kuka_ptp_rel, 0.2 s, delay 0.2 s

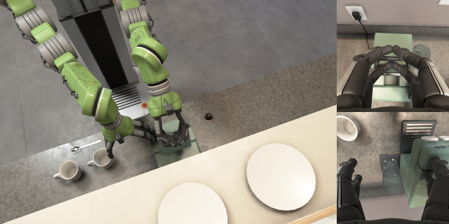R joints -19 63 20 31 137 129 64, 704 34 244, 17 11 -98, 0 99 11, 126, tips 18 -74 147, 18 77 145, -18 74 147, -18 -74 147. L joints -3 32 65 29 148 98 -118, 778 170 347, 70 0 -71, 0 -100 0, 0, tips 18 5 146, 18 -7 147, -18 -7 146, -18 5 146. Torso joints 754. Camera 1020 112 1088, -41 8 -91, 33 94 -6

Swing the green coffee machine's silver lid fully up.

R: PTP_REL {A1 0.03, A2 -0.52, A3 -0.09, A4 0.39, A5 0.25, A6 -0.40, A7 0.22}
R: GRIP(119.9)
R: SET_index({index_x 0.0, index_y -1.2, index_z 0.1})
L: PTP_REL {A1 0.12, A2 11.37, A3 -13.40, A4 -2.14, A5 0.53, A6 -0.75, A7 0.36}
SET_torso({t1 4.7})
